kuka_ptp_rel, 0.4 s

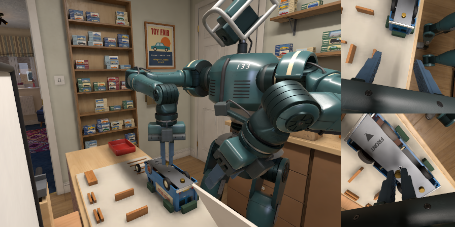R joints 92 17 -98 98 -90 82 -152, 423 -9 119, 1 0 -100, -80 61 -1, 11. L joints 65 60 -61 100 -71 81 -61, 447 212 166, -6 -57 -82, -99 13 -1, 60. Torso joints 443. Base. Camera 773 432 390, -63 -75 -21, -76 64 -2

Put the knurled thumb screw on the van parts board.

R: PTP_REL {A1 -0.38, A2 9.68, A3 0.04, A4 -3.14, A5 0.66, A6 0.05, A7 22.95}
R: GRIP(0.4)
L: PTP_REL {A1 -0.03, A2 0.05, A3 0.02, A4 -0.03, A5 0.05, A6 0.00, A7 -0.09}
